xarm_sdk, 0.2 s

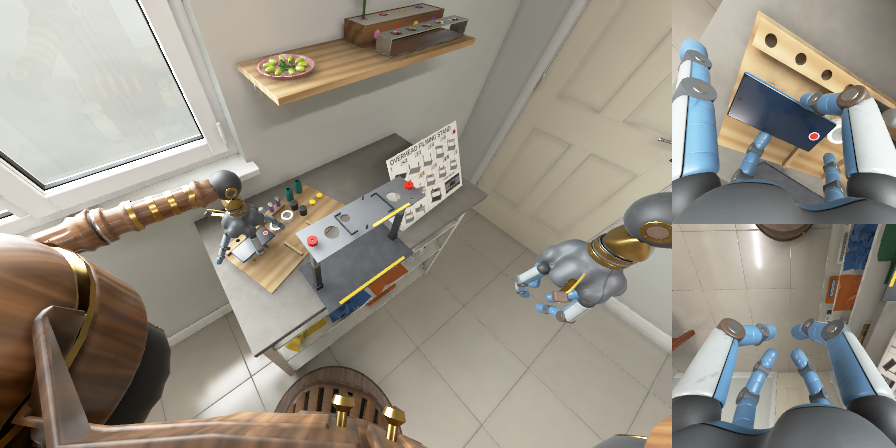R 426 -409 249, 0 0 -100, 100 2 0, 38, tips 0 -29 179, 28 0 179, 0 29 178, -28 0 179. L 528 412 64, 0 0 -100, 64 77 0, 68, tips 0 44 177, 128 0 172, 0 -43 177, -118 0 176. Base. Camera 108 16 809, 60 13 -79, 21 -98 0
right.set_servo_cartesian([425.8, -408.5, 249.3, 179.9, 0.1, 91.1])
right.set_gripper_position(165)
right.move_thumb(0.0, -28.7, 179.0)
right.move_index(28.2, 0.2, 178.5)
right.move_middle(0.0, 28.8, 178.4)
right.move_ring(-28.1, 0.1, 178.9)
left.set_servo_cartesian([527.9, 412.2, 63.7, -180.0, 0.2, 139.9])
left.set_gripper_position(295)
left.move_thumb(0.0, 44.3, 177.5)
left.move_index(128.2, 0.0, 171.6)
left.move_middle(0.1, -43.0, 177.3)
left.move_ring(-118.4, 0.0, 176.1)
base.move(0.0, 0.0, 0.0)

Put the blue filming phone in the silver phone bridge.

right.set_servo_cartesian([426.0, -408.8, 249.1, 179.9, 0.0, 91.1])
right.set_gripper_position(166)
right.move_thumb(0.0, -29.0, 179.1)
right.move_index(28.8, 0.2, 178.1)
right.move_middle(0.0, 28.3, 177.8)
right.move_ring(-27.6, 0.1, 178.4)
left.set_servo_cartesian([532.0, 397.2, 82.9, -180.0, 0.1, 139.9])
left.set_gripper_position(229)
left.move_thumb(0.0, 21.3, 167.5)
left.move_index(129.0, 0.0, 171.2)
left.move_middle(-0.3, -9.5, 161.8)
left.move_ring(-116.5, 0.0, 177.0)
